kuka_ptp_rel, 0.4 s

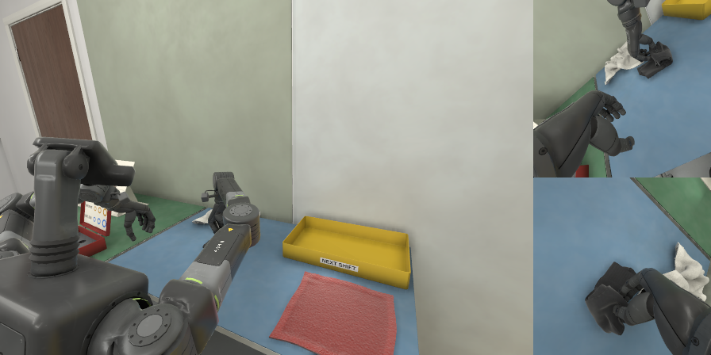R joints 113 -2 -86 42 99 -91 -39, 622 7 48, -6 -47 -88, 8 88 -47, 7, tips 15 34 125, 21 57 126, 4 56 125, -13 50 121, -27 52 109. L joints 122 63 -73 137 84 -93 68, 420 203 130, 0 0 -100, -100 9 0, 44, tips 15 -17 124, 21 -76 125, 4 -77 125, -13 -77 122, -27 -79 110. Torso joints 124. Base. Camera -108 -483 523, 89 37 -27, 38 -93 -3

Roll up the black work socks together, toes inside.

R: PTP_REL {A1 -0.05, A2 -0.41, A3 0.03, A4 -0.54, A5 -0.08, A6 -0.01, A7 -0.13}
R: GRIP(0.0)
L: PTP_REL {A1 -0.03, A2 0.06, A3 -0.01, A4 -0.01, A5 -0.01, A6 0.04, A7 -0.06}
L: GRIP(43.7)
